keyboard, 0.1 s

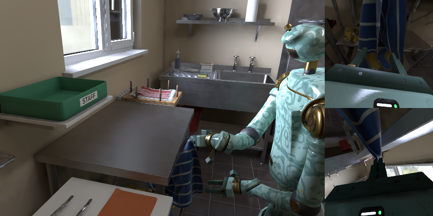R 160 501 978, -47 35 81, -88 -14 -45, 2. L 255 761 967, -90 27 35, 39 8 92, 65. Base. Camera 1413, 1 34 94, 100 -3 0

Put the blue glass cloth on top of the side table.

R> z3 L> f1
